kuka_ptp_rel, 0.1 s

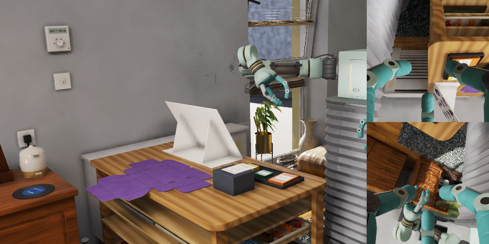R joints 91 47 -74 97 -85 96 20, 472 -125 1063, -14 64 -76, -99 -9 11, 34, tips 0 -25 147, 22 13 146, -22 13 146. L joints 50 64 -45 130 -108 90 64, 368 194 929, 3 -58 -82, 85 45 -29, 50, tips 0 33 147, 28 -16 147, -29 -17 146. Torso joints 322. Base. Camera 1640 985 1312, -52 -83 -20, -84 54 -6

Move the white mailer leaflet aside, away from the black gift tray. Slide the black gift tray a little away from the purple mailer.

R: PTP_REL {A1 -0.01, A2 0.02, A3 0.00, A4 -0.02, A5 0.01, A6 0.02, A7 -0.05}
R: GRIP(34.8)
L: GRIP(49.9)
SET_base({forward 2.4, left -13.1, turn_left 0.05})
